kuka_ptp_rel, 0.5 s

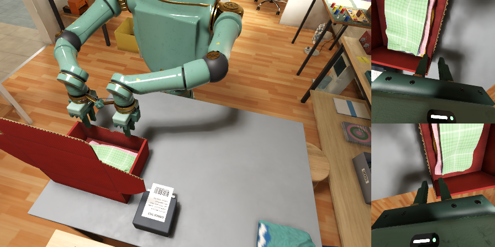R joints 75 23 -65 81 104 -121 -5, 565 -138 137, 7 0 -100, 99 13 7, 27. L joints 97 10 -101 75 115 -93 10, 545 25 139, 7 1 -100, -99 -11 -7, 27. Torso joints 308. Base. Camera 917 349 784, -60 -17 -79, -35 94 6

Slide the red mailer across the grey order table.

R: PTP_REL {A1 -3.28, A2 -0.71, A3 -0.09, A4 -2.23, A5 -3.76, A6 3.32, A7 -3.39}
L: PTP_REL {A1 -3.88, A2 -0.99, A3 -0.31, A4 -2.90, A5 -2.11, A6 1.99, A7 -2.36}
